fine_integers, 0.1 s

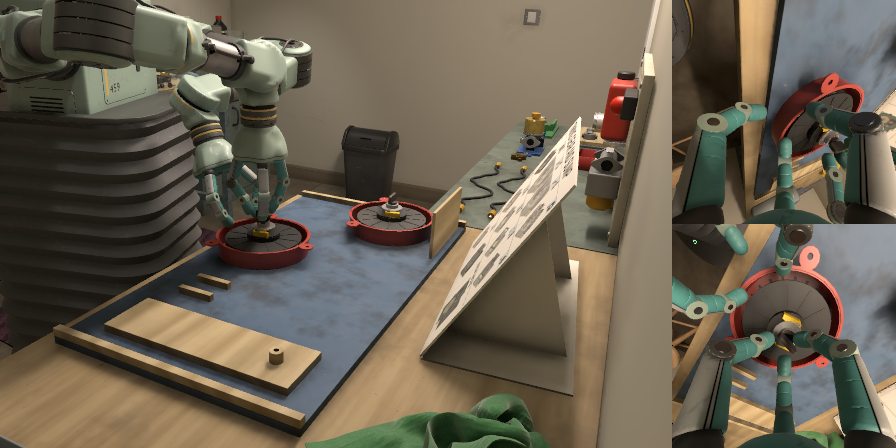R 454 -196 94, 0 0 -100, 100 -9 0, 26, tips 0 -21 146, 18 10 146, -18 11 146. L 385 -138 48, 42 -27 -87, 85 46 26, 51, tips 0 37 146, 27 -16 145, -29 -15 146. Base. Camera 767 -1119 452, -18 91 -37, 98 20 3
45417,-19588,9397,-23211,-21158,-54,2601,0,-2121,14648,1829,1025,14613,-1794,1060,14625,38461,-13763,4777,14113,22142,-20,5061,0,3681,14564,2660,-1570,14530,-2859,-1487,14587,0,0,0

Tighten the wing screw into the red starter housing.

45513,-19542,8665,-23245,-21111,-46,1743,0,-1621,14648,1429,825,14613,-1394,860,14625,38343,-13638,3741,14208,22410,-240,4819,0,3283,14564,2761,-1571,14530,-2736,-1582,14573,15,4,2
